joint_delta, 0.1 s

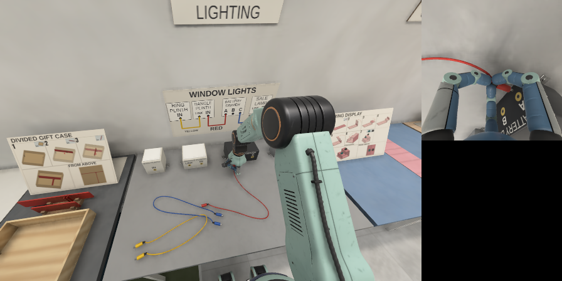R joints 2 36 98 0 35 1, 509 -18 30, 3 -1 -100, 100 -5 3, 5, tips 0 -10 132, 9 4 133, -10 5 132. Torso joints 270. Base. Head -9 43. Camera 55 197 705, 72 -12 -68, -16 -99 0

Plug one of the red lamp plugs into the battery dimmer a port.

R502501498500498497495t500501499i496499498m502500499 E500500
